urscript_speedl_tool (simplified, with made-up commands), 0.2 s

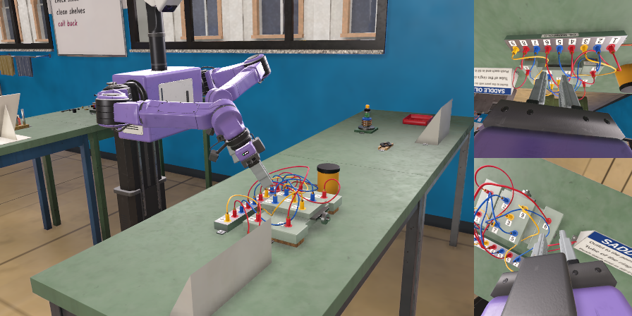R 65 411 1152, 50 86 0, 1 0 -100, 27. L -1 422 1417, 33 86 -38, 76 0 65, 27. Base. Camera 605, -1 29 96, 100 3 0

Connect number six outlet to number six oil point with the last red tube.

right: speedl(in_tool([0.025, 0.059, -0.087, 0.00, 0.00, 0.00]), a=5)
right: rq_move(181)
left: speedl(in_tool([-0.059, 0.070, -0.107, 0.00, 0.00, 0.00]), a=5)
left: rq_move(181)
set_base([0.000, 0.000, 0.00])
